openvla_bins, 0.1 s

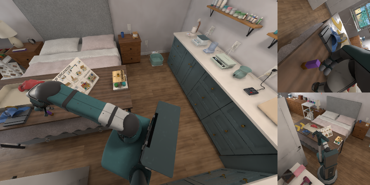R -749 139 776, -5 27 96, -99 12 -8, 30, tips 15 24 125, 21 70 125, 4 70 125. Base. Head -70 55. Camera 1648, 0 -57 -82

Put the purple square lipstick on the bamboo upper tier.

116 130 127 129 126 125 81 128 128 128 128 128 128 128 128 128 128 128 128 128 128
